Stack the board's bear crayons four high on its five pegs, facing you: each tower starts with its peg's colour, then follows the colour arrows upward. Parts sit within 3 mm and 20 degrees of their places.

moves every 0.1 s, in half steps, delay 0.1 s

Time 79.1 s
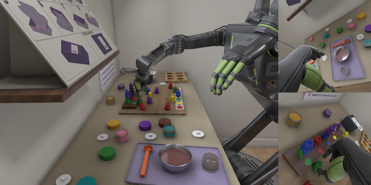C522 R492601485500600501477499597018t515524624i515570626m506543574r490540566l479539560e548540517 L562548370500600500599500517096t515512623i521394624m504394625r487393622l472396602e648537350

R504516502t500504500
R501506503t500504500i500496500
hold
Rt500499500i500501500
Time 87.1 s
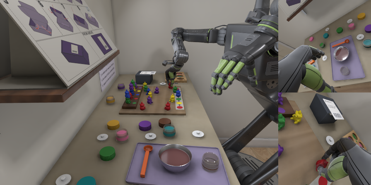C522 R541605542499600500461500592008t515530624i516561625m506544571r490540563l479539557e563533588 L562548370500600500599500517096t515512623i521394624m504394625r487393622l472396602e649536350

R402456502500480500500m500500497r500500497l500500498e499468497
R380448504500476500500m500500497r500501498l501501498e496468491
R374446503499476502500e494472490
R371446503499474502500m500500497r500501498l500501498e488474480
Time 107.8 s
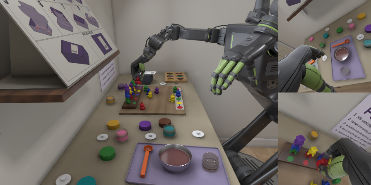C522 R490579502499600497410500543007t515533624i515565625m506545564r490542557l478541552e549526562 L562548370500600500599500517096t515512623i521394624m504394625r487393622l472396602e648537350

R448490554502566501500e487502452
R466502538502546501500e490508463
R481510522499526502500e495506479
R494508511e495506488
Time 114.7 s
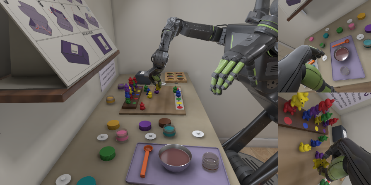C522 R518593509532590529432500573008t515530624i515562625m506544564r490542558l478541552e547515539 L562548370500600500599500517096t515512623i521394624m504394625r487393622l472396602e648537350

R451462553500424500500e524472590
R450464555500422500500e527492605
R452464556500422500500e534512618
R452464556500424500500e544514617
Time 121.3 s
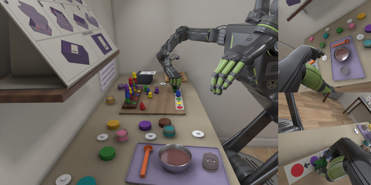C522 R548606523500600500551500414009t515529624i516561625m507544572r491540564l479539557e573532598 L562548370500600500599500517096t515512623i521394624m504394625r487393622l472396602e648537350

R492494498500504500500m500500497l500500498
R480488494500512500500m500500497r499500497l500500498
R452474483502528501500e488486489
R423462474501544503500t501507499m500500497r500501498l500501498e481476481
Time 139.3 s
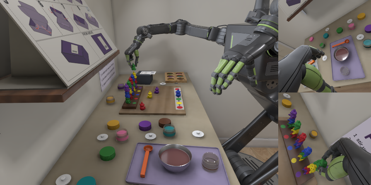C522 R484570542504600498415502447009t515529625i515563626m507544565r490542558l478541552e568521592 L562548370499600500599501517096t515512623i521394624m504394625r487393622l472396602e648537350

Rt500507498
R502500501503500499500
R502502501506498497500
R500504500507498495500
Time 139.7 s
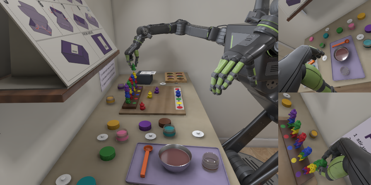C522 R484570542505600499416504447009t515530625i516563626m507544567r490541560l479540554e567521591 L562548370500600500599500517096t515512623i521394624m504394625r487393622l472396602e648537350

R500506500508498493500
R502508501507498495500
R502508501
R504508502
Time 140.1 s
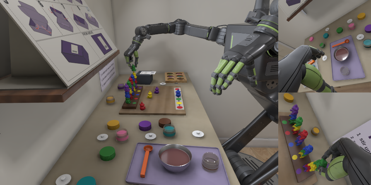C522 R484572542508600504417510446009t515530624i516563626m507544567r490541560l479540554e565521589 L562548370500600500599500517096t515512623i521394624m504394625r487393622l472396602e648537350

R504508502
R502508501
R502506501
R502504501t500503499i500497499
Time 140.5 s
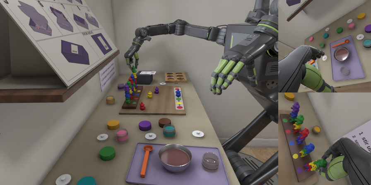C522 R484574542509600505417510446009t515530624i516563626m507544567r490541560l479540554e565522589 L562548370500600500599500517096t515512623i521394624m504394625r487393622l472396602e648537350

R502502501t500499500i500500501
R502498501t500498500i500502500
R502494501t500496500i500504500
Rt500491500i500510499m500500502r500500502l500500501
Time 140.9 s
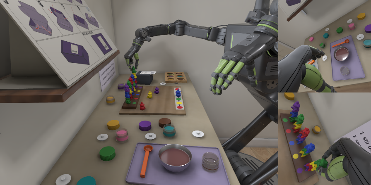C522 R484575542509600505417510446011t515528624i516564626m507544567r490541560l479540554e565522589 L562548370500600500599500517096t515512623i521394624m504394625r487393622l472396602e648537350

Rt500493500i499508499m500499503r500499503l500500502
R502496501m500499504r500498503
Rt500499500i500501500m500500505r500499503l500500502
hold
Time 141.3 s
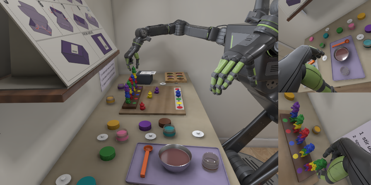C522 R484574542509600505417510446022t515521624i515573625m507543570r490540563l479540556e565522589 L562548370500600500599500517096t515512623i521394624m504394625r487393622l472396602e648537350

R502494501r500500502l500500502
R502486501i500499500r500500502
R508470498499494502500
R521452491499482502500m500500501l500499501
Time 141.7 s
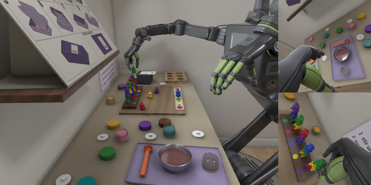C522 R484572542508600505417510445022t515521624i515573626m507544573r490540566l478540558e566521589 L562548370500600500599500517096t515512623i521394624m504394625r487393622l472396602e648537350

R540460481499468502500e514490512
R559488470496452503500e517500518
R573526466496440503500l501500501
R576560464495436504500
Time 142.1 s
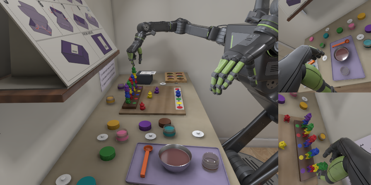C522 R493567537505600505435507424022t515521624i515572626m507544574r490540566l478539559e569521593 L562548370499600500599501517096t515512623i521394624m504394625r487393622l472396602e648537350

R577580462494434503500
R577586462493434501500
R574582463493438501500
R568576466495442502500e495530497
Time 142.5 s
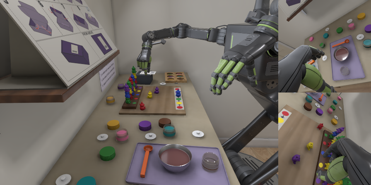C522 R509584529500600503478503402022t515521624i515572626m507544574r490540566l479539560e571531596 L562548370500600500599500517096t515512623i521394624m504394625r487393622l472396602e648537350

R554560475496454500500
R534536484496470500500
R517516493498486499500
R507504499500496500500
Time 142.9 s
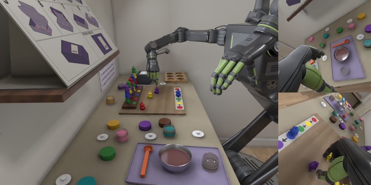C522 R519595524500600500506500400022t515521624i515572626m507544574r490540566l479539560e570534595 L562548370500600500599500517096t515512623i521394624m504394625r487393622l472396602e648537350

hold
hold
hold
R500512500500502500500
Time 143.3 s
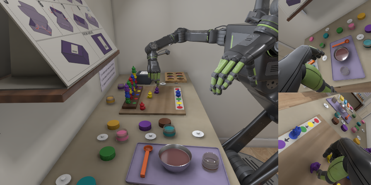C522 R519596524500600500508500400022t515521624i515572626m507544574r490540566l479539560e569535595 L562548370500600500599500517096t515512623i521394624m504394625r487393622l472396602e648537350

R500528500t500505500i500494500
R502538501500502500500
R502536501t500505500i500494500
R502526501t500505500i500494500
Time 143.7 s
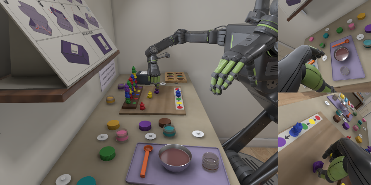C522 R519602523500600500507500400016t515525624i515568626m507544574r490540566l479539560e569537595 L562548370500600500599500517096t515512623i521394624m504394625r487393622l472396602e648537350

R502516501t500504500i500494500
Rt500505500i500494500
Rt500502500
Rt501504499i501495499m500500499r500500499l500500499
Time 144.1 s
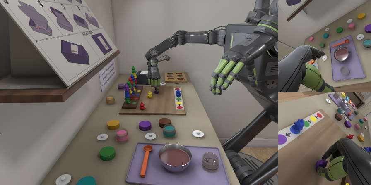C522 R519605523500600500507500400010t515529625i515562626m507544574r490540566l479539560e569539594 L562548370500600500599500517096t515512623i521394624m504394625r487393622l472396602e648537350

Rt501507498i502492497m500500497r500500497l500500497
Ri501493497
Rt500510498i501491498m500500497r500500497
R501498503500502500500i501492498m500500497r500500497l500500498
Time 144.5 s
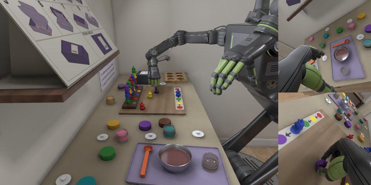C522 R519605523500600500507500400009t515529624i516561625m507544572r490540563l479539557e569539594 L562548370500600500599500517096t515512623i521394624m504394625r487393622l472396602e648537350

R499494502500506500500m500500497l501500498
R495488502500512500500t501508498i501491497m500500497r500500497l501501498
R485476503500530500500m500500497r500500497l500501498e509482509
R475466505500548500500e513472514
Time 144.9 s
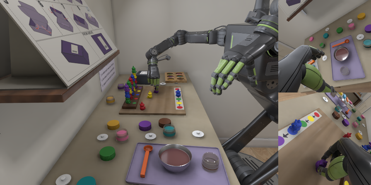C522 R518604524500600500499500400008t515529625i516561626m507544568r491540560l479540555e569538595 L562548370500600500599500517096t515512623i521394624m504394625r487393622l472396602e648537350

R469458506500564500500t501509498i501492498m500500497r499501498l500500498
R465454506500572500500
R463452505500576500500
R461452504500578500500
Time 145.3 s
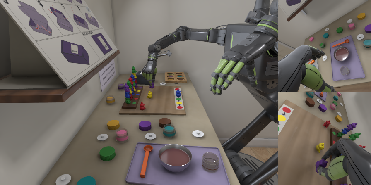C522 R511595525500600500453500412009t515529625i515561626m507544565r490541558l479540553e572532597 L562548370500600500599500517096t515512623i521394624m504394625r487393622l472396602e648536350

R461452504500578500500r500502499l500501499
R461454504500576500500
R460454506500576500500e479466475
R460454506500578500500e474464468
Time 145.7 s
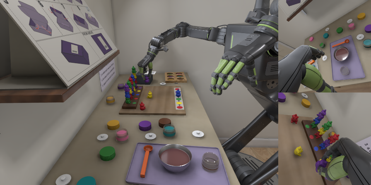C522 R502586525500600500413500450008t515530625i515561626m507544565r490542557l478541552e571525596 L562548370500600500599500517096t515512623i521394624m504394625r487393622l472396602e648536350

R461452504500578500500e466466457
R461454504501578498500e463468451
R460452506500578500500e461466442
R460454506502578501500e459466433
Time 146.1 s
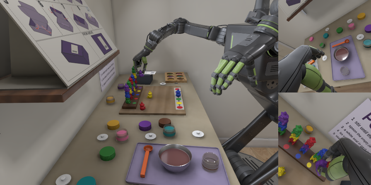C522 R493576526501600500400501505008t515530625i515561626m507544565r490542557l478541552e565518588 L562548370500600500599500517096t515512623i521394624m504394625r487393622l472396602e648537350

R462462507502578501500e457474424
R463474505500576500500e461482425
R466484504500568500500
R472494505500558500500
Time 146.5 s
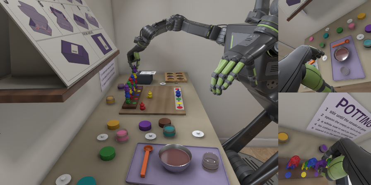C522 R485569527500600499419501558008t515530625i515561626m507544565r490542557l478541552e557513573 L562548370500600500599500517096t515512623i521394624m504394625r487393622l472396602e648537350

R482504504500540500500
R491510504500520500500
R498508504500508500500
hold
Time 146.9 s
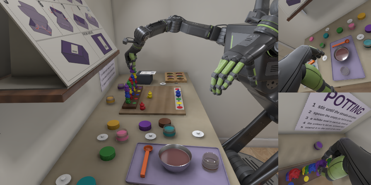C522 R481570528501600499436501577008t515530625i515561626m507544565r490542557l478541552e552514562 L562548370500600500599500517096t515512623i521394624m504394625r487393622l472396602e648537350

hold
hold
R502500501501496503500
R504502502503494504500
R504506502503494504500
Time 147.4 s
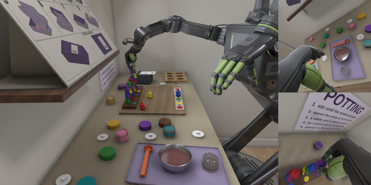C522 R481571527500600500435500576008t515530625i515561626m507544565r490542557l478541552e552514562 L562548370500600500599500517096t515512623i521394624m504394625r487393622l472396602e648537350

R502508501
R501510503
R501510503
R503508504
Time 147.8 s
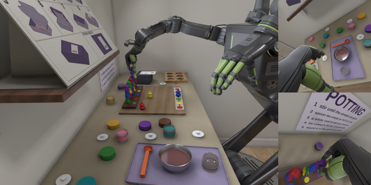C522 R481572527498600501433498575008t515530625i515561626m507544565r490542557l478541552e552515563 L562548370500600500599500517096t515512623i521394624m504394625r487393622l472396602e648537350

R504506502
R504506502t501504499i501495499
Rt500501500i500499500
R501500503t500498500i500502500
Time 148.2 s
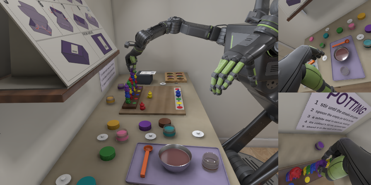C522 R482574527498600501433498575009t515529625i515562626m507544565r490542557l478541552e552515563 L562548370500600500599500517096t515512623i521394624m504394625r487393622l472396602e648537350

R501494503t500496500i500504500
Rt500490499i500512499m500500502r500500502l500500502
R501494503m500501504l501498503
Rt500496500i499506500m500500504r500498506l501497503
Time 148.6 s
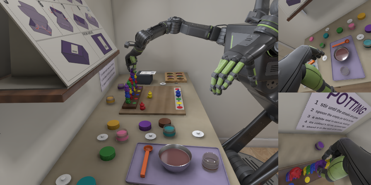C522 R481574527498600501434498575015t515525625i515566626m507544565r490542557l478541552e552515563 L562548370500600500599500517096t515512623i521394624m504394625r487393622l472396602e648537350

Ri500501500m499500506l501498503
Ri500499500r500500504
R504494502m500499504r500500502l500500502
R504486502m500500502r500500502l500500502
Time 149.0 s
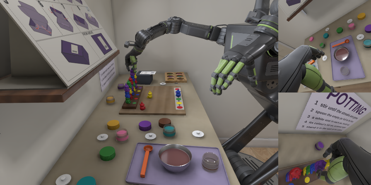C522 R481574528498600501434498575023t515521625i515573626m506544572r490541563l479539556e552515563 L562548370500600500599500517096t515512623i521394624m504394625r487393622l472396602e648537350

R506470501500494500500m500500502
R513450498500486500500r500500502l500500502e514472512
R526446494500472500500e524468531
R542460489498452499500e532476551
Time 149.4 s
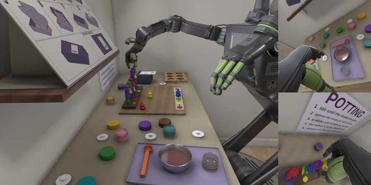C522 R483568527498600501430498571022t515521625i515573625m506544574r490541565l479539558e553512565 L562548370500600500599500517096t515512623i521394624m504394625r487393622l472396602e648537350

R554482488498438499500
R562500486500430500500
R566514483500426500500
R567526481499424497500
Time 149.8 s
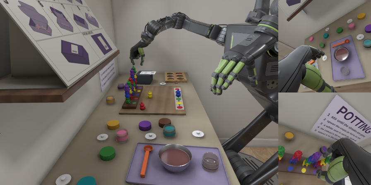C522 R493563524498600501407498536022t515521625i515573625m506544574r490541566l478539559e561510578 L562548370499600500599500517096t515512623i521394624m504394625r487393622l472396602e648537350

R567532481499424497500e540528560
R566536483498426499500e540528553
R566536483498426499500e538530548
R567536481498426499500e535532541
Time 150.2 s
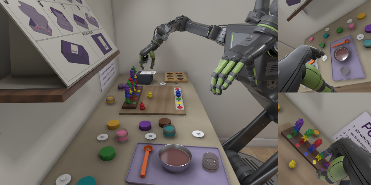C522 R507570520498600500402498481022t515521625i515573625m506544574r490541566l478539559e569516592 L562548370500600500599500517096t515512623i521394624m504394625r487393622l472396602e648537350

R564536482498424499500e529530531
R564536482498424499500e523526524
R564536482500426500500
R564536482500426500500
